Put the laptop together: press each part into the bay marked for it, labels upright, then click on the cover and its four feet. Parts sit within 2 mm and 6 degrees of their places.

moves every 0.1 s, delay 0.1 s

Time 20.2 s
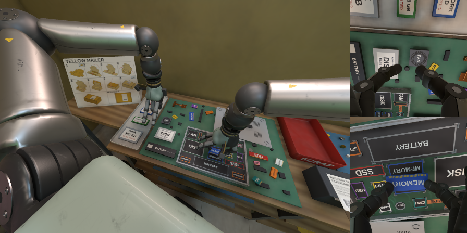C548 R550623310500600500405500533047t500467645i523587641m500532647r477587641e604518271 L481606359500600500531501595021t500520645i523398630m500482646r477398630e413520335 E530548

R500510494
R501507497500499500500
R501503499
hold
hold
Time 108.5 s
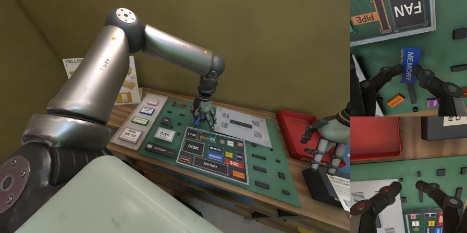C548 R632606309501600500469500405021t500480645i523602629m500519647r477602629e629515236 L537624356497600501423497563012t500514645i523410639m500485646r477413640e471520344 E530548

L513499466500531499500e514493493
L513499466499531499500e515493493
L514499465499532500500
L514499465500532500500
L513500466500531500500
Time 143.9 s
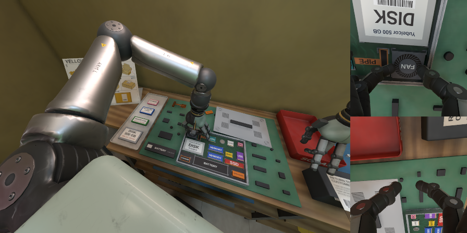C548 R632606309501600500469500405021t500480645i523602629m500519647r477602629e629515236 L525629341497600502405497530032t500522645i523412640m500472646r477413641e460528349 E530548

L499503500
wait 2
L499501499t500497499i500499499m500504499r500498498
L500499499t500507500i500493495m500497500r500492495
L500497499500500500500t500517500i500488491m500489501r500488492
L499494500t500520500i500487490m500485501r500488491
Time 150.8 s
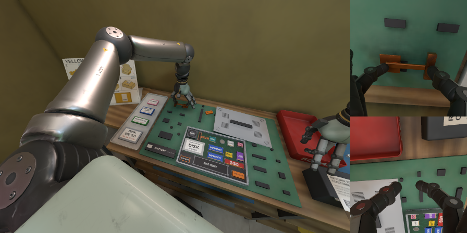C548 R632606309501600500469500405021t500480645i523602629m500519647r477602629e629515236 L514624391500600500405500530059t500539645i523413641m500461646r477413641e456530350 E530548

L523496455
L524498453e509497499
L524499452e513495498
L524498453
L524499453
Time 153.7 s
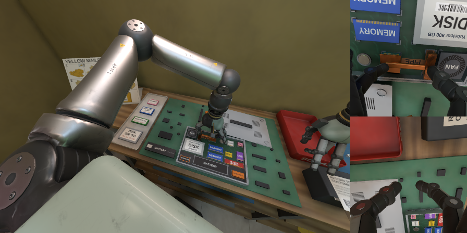C548 R632606309501600500469500405021t500480645i523602629m500519647r477602629e629515236 L544627335500600500405500530059t500538645i523413641m500461646r477413641e476527346 E530548

L499504500
L499503500
L498503500
L498503500501500500500
hold
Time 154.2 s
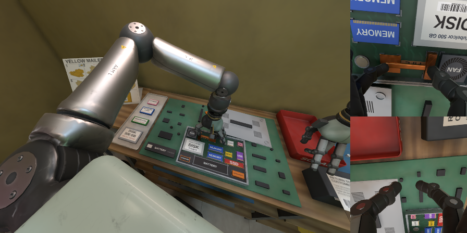C548 R632606309501600500469500405021t500480645i523602629m500519647r477602629e629515236 L544629335501600501405501530060t500539645i523413641m500461646r477413641e476528347 E530548

hold
L499501500
L499499500500500500500t500497500i500496497m500505500r500496497
L499497500t500501500i500490493m500501501r500490493
L499494500t500504500i500488491m500498501r500486489
L499491499i500488491m500497500r500488491
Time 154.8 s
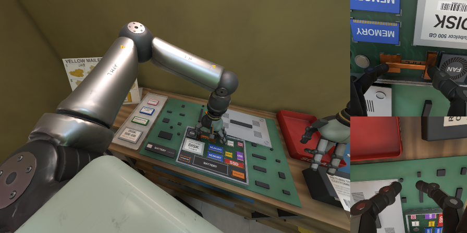C548 R632606309501600500469500405021t500480645i523602629m500519647r477602629e629515236 L544628335501600501405501530059t500539645i523407637m500462647r477407637e475527346 E530548

L498490499
L498494499
L499498499
hold
hold
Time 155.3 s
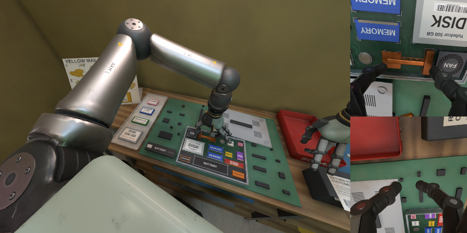C548 R632606309501600500469500405021t500480645i523602629m500519647r477602629e629515236 L543625335501600501405501530066t500542645i523397629m500459646r477397629e475526346 E530548

L500496503500502500500t500498500m500502500
L502493509500505500500t500495500m500505500e501494498
L504493517500510500500t500491500m500509500e503493497
L506495525500516501500t500489500m500511500e507495496
L509497535500522501500t500488500m500512500e512497495
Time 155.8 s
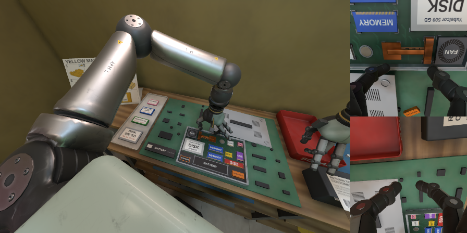C548 R632606309501600500469500405021t500480645i523602629m500519647r477602629e629515236 L546623343500600501410500544051t500535645i523397629m500466647r477397629e476524345 E530548

L512497543500526501500t500488500m500512500e516498494
L512498545501528501500t500488500m500512500e521499493
L512499547501530500500t500488500m500511500e525501492
L512500546501529500500t500498499m500503499e528506491
L512500545501528500500t500494498i500503502m500508497r500503502e530514492
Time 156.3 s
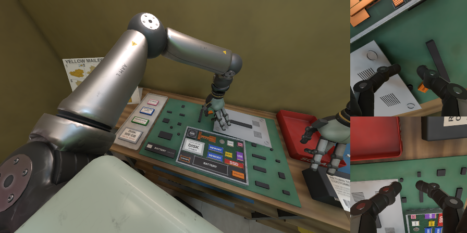C548 R632606309501600500469500405021t500480645i523602629m500519647r477602629e629515236 L553622368499600501445499583021t500520645i523397629m500482646r477397629e487523341 E530548

L510500537501524500500t500497500i500500499m500502500r500501500e528517493
L507500529501518500500t500496501i500499499m500502501r500499499e524519494
L504500519501512500500t500497501m500501502e519516495
L502501511501508500500t500498499i500500501m500504499r500500501
L500502504t500499500i500500501m500501500r500500501
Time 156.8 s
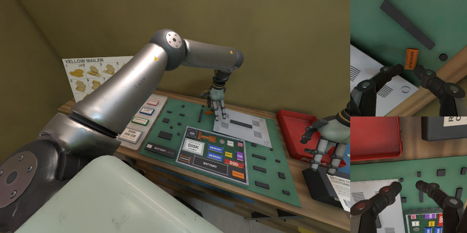C548 R632606309501600500469500405021t500480645i523602629m500519647r477602629e629515236 L557623382499600501473498596013t500516645i523397629m500486646r477397629e497531338 E530548

L499504501
hold
L498500499i500499499r500499499
hold
hold
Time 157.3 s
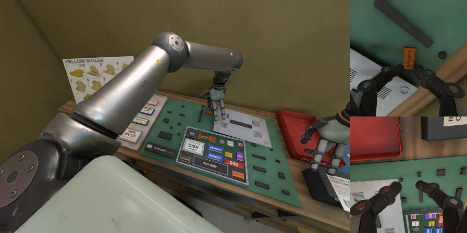C548 R632606309501600500469500405021t500480645i523602629m500519647r477602629e629515236 L557624382499600502474498596013t500516645i523398629m500486646r477398629e498531338 E530548

hold
hold
L498500499
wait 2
L498499499
hold
L498500499
L498504499
L498509499
L498511499e505514501
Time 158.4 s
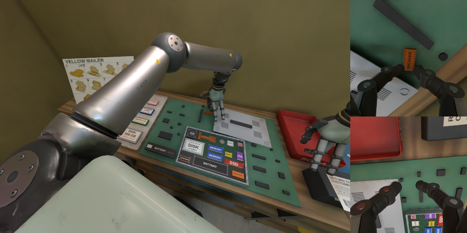C548 R632606309501600500469500405021t500480645i523602629m500519647r477602629e629515236 L557627382499600502474498596013t500516645i523398629m500486646r477398629e497533338 E530548

L498510499e503515502
L498509499
L499507499
L499505499
L499503499
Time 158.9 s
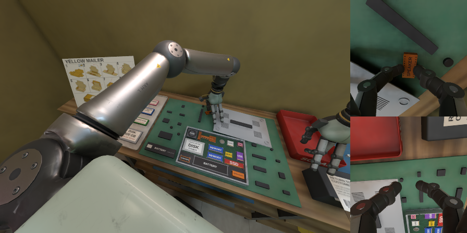C548 R632606309501600500469500405021t500480645i523602629m500519647r477602629e629515236 L557631382499600502474498596013t500516645i523398629m500486646r477398629e497537339 E530548

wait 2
L498500499t500498500
Lt500495500
hold
Lt500495500
Lt500494500
L499500498t500494499
Lt500493499
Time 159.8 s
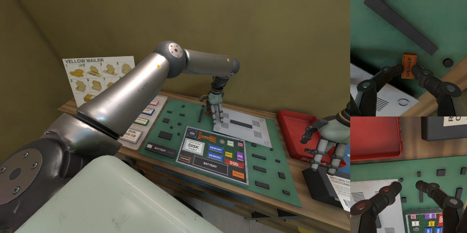C548 R632606309501600500469500405021t500480645i523602629m500519647r477602629e629515236 L557631383499600502473498596010t500513646i523398629m500485647r477398629e497537339 E530548

Lt500497498m500503499
Lt500496498i500505504m500508498r500505504
L498500498i500506505r500506505
Li500506505r500506505
Li500506505m500505498r500506505
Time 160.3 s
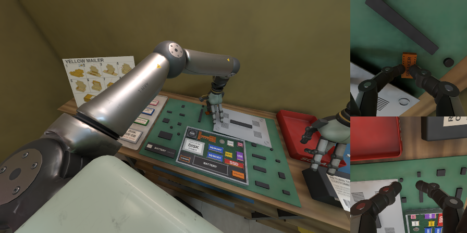C548 R632606309501600500469500405021t500480645i523602629m500519647r477602629e629515236 L557631382499600502474498596004t500510645i523402633m500488646r477402633e497537340 E530548

Li500506505r500506505
Li500507505r500507505
Li500505503r500504503
hold
Li500503502
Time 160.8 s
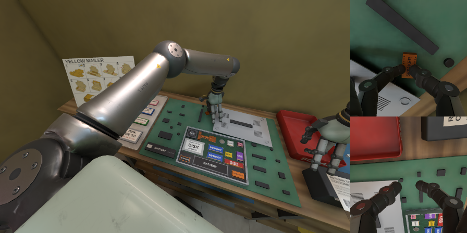C548 R632606309501600500469500405021t500480645i523602629m500519647r477602629e629515236 L557631382499600502474498596004t500510645i523410639m500488646r477408638e497537340 E530548

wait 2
Rt500497501i500499501m500503501r500499501
Rt500484505i500492506m500516504r500492506
Rt500467505i500482512m500535504r500483512
Rt500453500i500477514m500542500r500478514
Rt500458496i500480511m500539496r500479511
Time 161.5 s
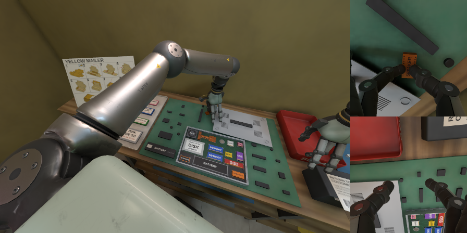C548 R632606309501600500469500405079t500453651i523587640m500549651r477588640e629515236 L557631382499600502474498596004t500510645i523412640m500488646r477408638e497537340 E530548

hold
Rr500493503
hold
hold
Rt500501499i500496500m500497500r500496500 L498499499
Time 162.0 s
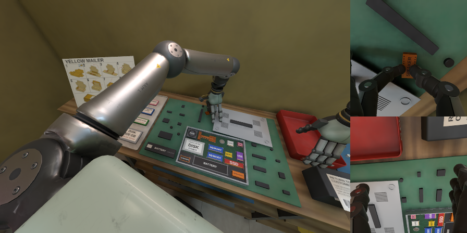C548 R632606309501600500469500405126t500426646i523575646m500573647r477574647e629515236 L557631382499600502474498596004t500510645i523412640m500488646r477408638e497537340 E530548

Rt500505499i500492500m500494500r500493500 L498496499500501500500
Rt500509499i500490500m500491500r500491500 L498492498500503500500
Rt500510499i500490499m500490499r500490499 L496489495500506500500
Rt500509500i500490500m500490500r500490500 L494487490500512500500
Rt500508500i500490500m500490500r500490500 L491486487500518500500
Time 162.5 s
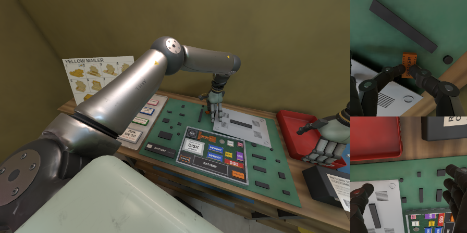C548 R632606309501600500469500405105t500437645i523560646m500560647r477560647e628515236 L556627380499600502484498599004t500510645i523412640m500488646r477409639e495532340 E530548

Rt500506500i500489500m500490500r500489500 L488489482500525500500
Rt500506500i500489500m500489500r500489500 L486493479500530500500
Rt500507500i500489500m500489500r500489500 L486497477500532500500
Rt500508499i500489500m500489500r500489500 L486499476500533499500e480491505
Rt500509499i500488500m500489500r500488500 L485499476500533500500e481494505
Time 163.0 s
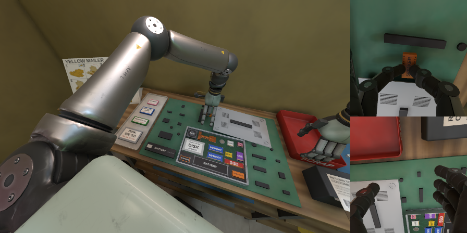C548 R632606309501600500469500405080t500446645i523544647m500544647r477544647e629515236 L549624369500600502538498593004t500510645i523412640m500488646r477409639e483523342 E530548

Rt500509500i500488500m500489500r500488500 L485498476499534500500e484491502
Rt500510500i500488500m500488500r500488500 L486499476499533500500
Rt500510500i500488500m500488500r500488500 L486499476500533500500
Rt500510500i500488500m500488500r500488500 L486499476500533500500
Rt500510500i500488500m500488500r500488500 L485499476499533500500e486497502
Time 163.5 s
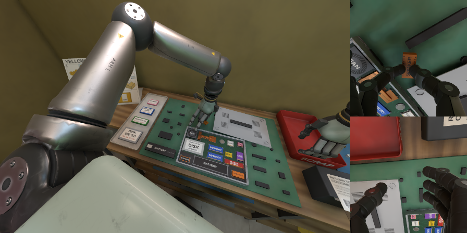C548 R632606309501600500469500405050t500459645i523526647m500527647r477526647e629515236 L542624356501600501586498551004t500510645i523412640m500488646r477409639e474517342 E530548

Rt500511500i500488500m500488500r500489500 L485499476499534500500e486499503
Rt500512500i500495500m500494500r500494500 L486499477500533500500
Rt500512500i500495500m500494500r500494500 L486499477500533500500
Rt500512500i500496500 L485499476500534500500
Rt500512500 L486499476499534500500
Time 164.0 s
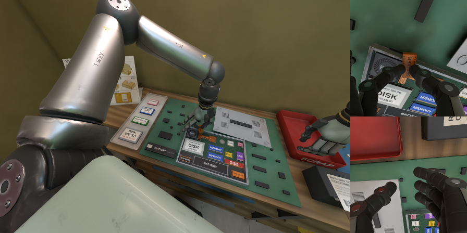C548 R632606309501600500469500405022t500475645i523515647m500515647r477515647e629515236 L534624343501600500599499489004t500510645i523412640m500488646r477409639e467514342 E530548

Rt500502499m500497499r500498499 L486499476499533500500
Rt500504498i500497499m500497499r500497499 L486500476500533500500
Rt500503500i500500499m500499500r500499500 L486500476500533500500e492501502
Rt500504500i500501500r500501500 L486499476500533500500
Rm500501500r500501500 L486499476500533500500
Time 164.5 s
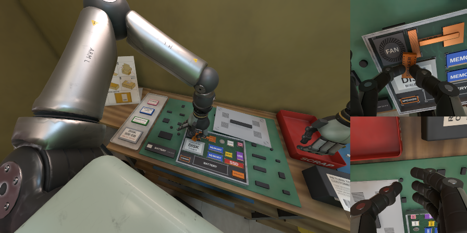C548 R632606309501600500469500405013t500482645i523513646m500513647r477512646e629515236 L527624330501600499573499432004t500510645i523412640m500488646r477409639e463511342 E530548

Rt500501500i500499501m500499500r500499500 L486499477500533500500
Rt500503499i500498500m500498499 L486500476499534500500
Rt500502500i500499500m500501500r500501500 L486499476499533500500
Ri500501500m500501500r500501500 L485499476500533500500e501492495
L486499477500533500500e503492494
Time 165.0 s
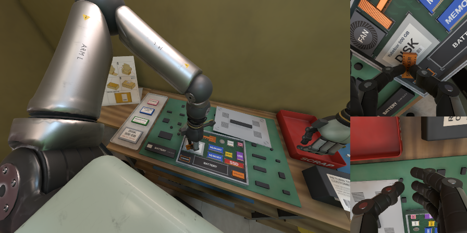C548 R632606309501600500469500405010t500485644i523512647m500513646r477513646e629515236 L519624317500600498518498402004t500510645i523412640m500488646r477409639e462508340 E530548

L487500477500532500500e503494496
L489500481500526500500
L491499485499520500500
L493499489499514500500
L496500494500508500500
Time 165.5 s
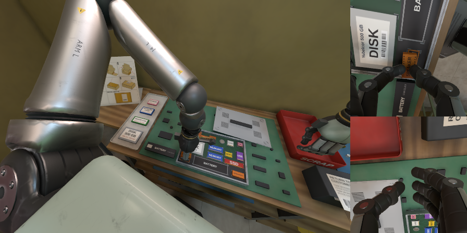C548 R632606309501600500469500405010t500485644i523513647m500513647r477513646e629515236 L514623308499600498473497404004t500510645i523412640m500488646r477409639e463505338 E530548

L498503497500504500500
L499505498
hold
hold
hold
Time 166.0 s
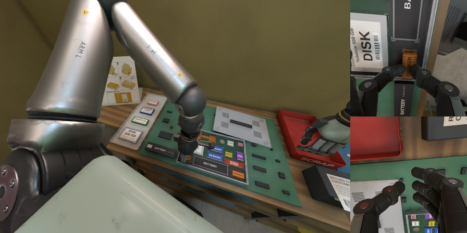C548 R632606309501600500469500405010t500485644i523513647m500513647r477513646e629515236 L514625307499600498470497405004t500510645i523412640m500488646r477409639e464506338 E530548

hold
L499500500
L499502500
L498505499
L498506499
L498506499
L499505500
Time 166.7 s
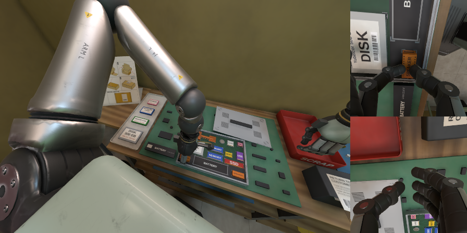C548 R632606309501600500469500405010t500485644i523513647m500513647r477513646e629515236 L514627307499600498470497405004t500510645i523412640m500488646r477409639e465508339 E530548

L499504500
L499503499
L498504499
hold
hold
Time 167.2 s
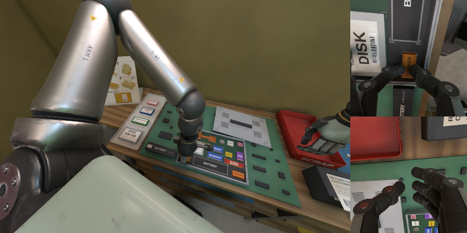C548 R632606309501600500469500405010t500485644i523513647m500513647r477513646e629515237 L514629307499600498470498405005t500509645i523412640m500487646r477409639e466509340 E530548

R500499504 L499501499r500499499
R500499510 L498499499t500501499i500497498m500501499r500497497
R501499520 L498497499t500510500i500490493m500494500r500492494
R503499530500500500500 L499494500t500515501i500488491m500490501r500489491
R505499540 L499490500500497500500t500515501i500489491m500490501
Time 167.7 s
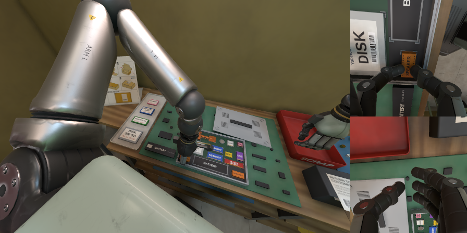C548 R634606317500600500469500405010t500485644i523513647m500513647r477513646e625516245 L513628307499600498470497405016t500516645i523404635m500483646r477402633e465508340 E530548

R506499548500500500500 L498488501500494500500i500493494e492491495
R505499543 L498491502500488499500t500505500e492493497
R504499534 L497494503500482500500e492498500
R503499522 L496496504500476500500e492502501
R501499513 L496498505501471500500
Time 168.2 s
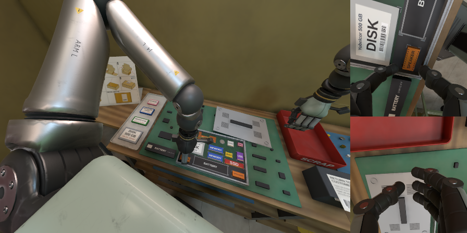C548 R637606338500600499469499405010t500485644i523513647m500513647r477513646e610522268 L512624309500600498497498400031t500526645i523398629m500476647r477398629e461505338 E530548

L496499506501469500500
R500499500 L496499506500468500500
L496499507500467500500
L496499507500467500500e493502501
L496499506500467500500
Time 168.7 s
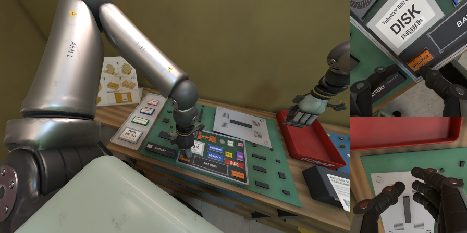C548 R637606340501600499469500405010t500485644i523513647m500513647r477513646e609523269 L510623313501600498556498417032t500526645i523398629m500476647r477398629e455507340 E530548

L496498506501467500500
L496497506501467501500
L495496507500467501500
L496495507500467500500e491500499
R499499498 L496495506500468500500e493498498
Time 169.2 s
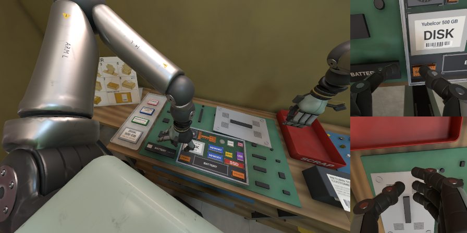C548 R637606340501600500469500405010t500485644i523513647m500513647r477513646e609523269 L508622317501600499594499466032t500526645i523398629m500476647r477398629e450508340 E530548

L496495506500468500500e491507503
L496496506501467500500e489514508
L495496507500466500500
L496496507500466500500
L496495506500467501500
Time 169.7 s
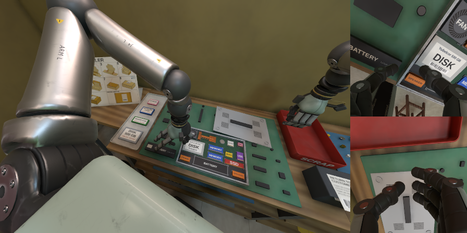C548 R637606340501600499469500405010t500485644i523513647m500513647r477513646e609523269 L506620321501600500596499528032t500526645i523398629m500476647r477398629e444512341 E530548

L496495505500468501500
L496495506500467500500e494500499
L496496507500467500500e493500499
L496496507500468500500e494501499
L496496506500469500500
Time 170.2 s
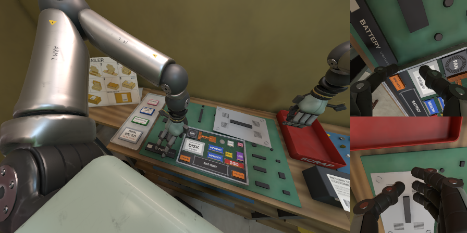C548 R637606340501600499469500405010t500485644i523513647m500513647r477513646e609523269 L504618325500600500562500579032t500526645i523398629m500476647r477398629e440512341 E530548

L497496505500473500500
L498497503500480500500
L498498502500487500500
L498498501500492500500
L499499500500496500500
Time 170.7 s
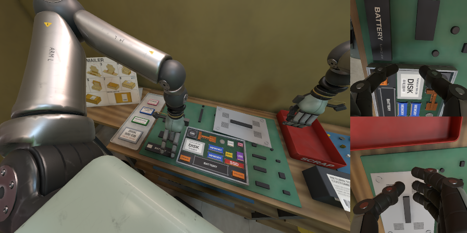C548 R637606340501600500469500405010t500485644i523513647m500513647r477513646e609523269 L503617327500600500531500595032t500526645i523398629m500476647r477398629e437513341 E530548

L500499499
hold
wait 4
L501500499
hold
hold
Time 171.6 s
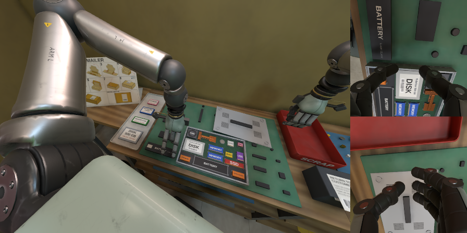C548 R637606340501600500469500405010t500485644i523513647m500513647r477513646e609523269 L503617327500600500530500595032t500526645i523398629m500476647r477398629e438513341 E530548

L500499499
hold
R500499497
R501500496 L501499499 B500500501
R502500495 L502499498 B500500503
R503499494500501500500 L503499498500501500500 B500500505
R505499492500502500500 L505499499500502500500 B500500507
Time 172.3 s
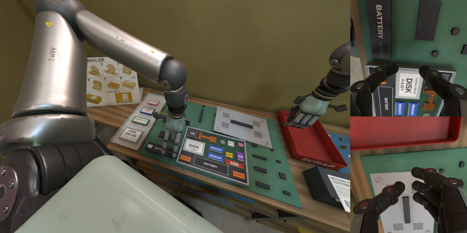C548 R638606338500600499469500405010t500485644i523513647m500513647r477513646e610523268 L504616327500600500531500595032t500526645i523398629m500476647r477398629e439513341 E530548

R506499490500502500500 L506500499500502500500 B500500509
R508499488500502500500 L507500498500502500500 B500500510
R509499486500503500500 L508499498500502500500 B500500512
R510499484500503500500 L510499498501503500500 B500500514
R511500482500503500500 L511499498501503500500 B500500516
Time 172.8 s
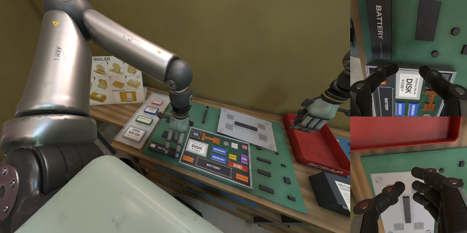C548 R643606332501600499464500407010t500485644i523513647m500513647r477513646e615521262 L509617327500600500535500594032t500526645i523398629m500476647r477398629e444512342 E530548

R512499481500503500500 L512499497500503500500e516496499 B500500517
R513499480500503500500 L513499497500504500500 B500500518
R513499478500504500500 L514499497500504500500 B500500519
R513500477500504500500 L514499496500504500500 B500499521
R514499476500504500500 L514500496500504500500 B500499522
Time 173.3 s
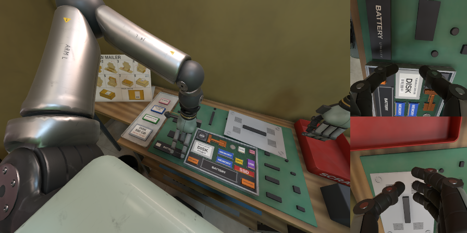C548 R650606321500600500458500409010t500485644i523513647m500513647r477513646e623520252 L516616325499600500541500591032t500526645i523398629m500476647r477398629e452511342 E530548

R514499475500505500500 L515500496500505500500 B500500523
R514499474500505500500 L516499496500505499500 B500500522
R513499474500504500500 L516499496500504499500 B500500523
R513498473500505500500e508497482 L515499495500504500500 B500500524
R513499473500505500500 L515499494500505500500 B500500524
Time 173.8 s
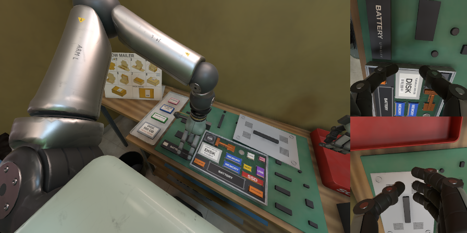C548 R658606308500600500450500413010t500485644i523513647m500513647r477513646e629519240 L525616324499600500549500587032t500526645i523398629m500476647r477398629e461510341 E530548

R512499473500505500500 L515500494500505500500 B500499524
R512499472499505500500 L516500494500505500500 B500500524
R511499473500504499500 L516499494500505500500 B500500524
R510499474500504499500 L514499495500504499500e516498496 B500500523
R509498474500504500500 L512499494500504499500 B500499521
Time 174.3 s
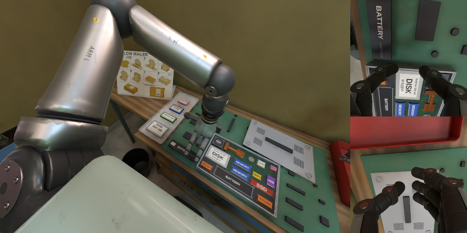C548 R665606293501600500443500418010t500485644i523513647m500513647r477513646e634519227 L534617321499600500557500582032t500526645i523398629m500476647r477398629e470510340 E530548

R508499475500504500500 L512499494500504500500 B500500520
R508499476500504500500 L512500494500504500500 B500500520
R506499478499504500500 L512500494500504499500 B500500519
R505498480499504500500 L510499495500503499500 B500500518
R505498480500503500500 L509499495500503500500 B500500516
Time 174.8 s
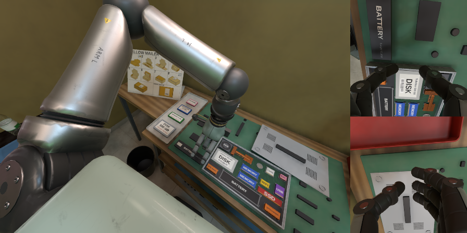C548 R670606281500600499437500423010t500485644i523513647m500513647r477513646e636521216 L541617318500600500563500578032t500526645i523398629m500476647r477398629e477510338 E530548

R504499481500503500500 L508499495500503500500 B500500515
R503499484500503500500 L507499495500503500500 B500500513
R503499486 L506499496 B500500512
R502499489500502500500 L504500497500502500500 B500499510
R501499491 L503500497 B500499507
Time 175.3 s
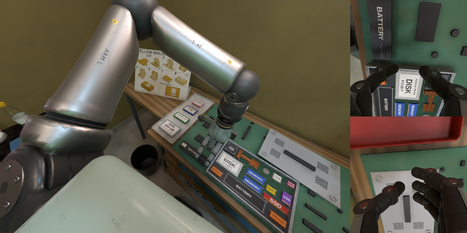C548 R672606273500600500433500426010t500485644i523513647m500513647r477513646e637522209 L545617316499600500566501575032t500526645i523398629m500476647r477398629e482510337 E530548

R500499493 L503499497500501499500 B500500505
R500499495 B500500504
L499499500
R498498499
R499499499500501500500
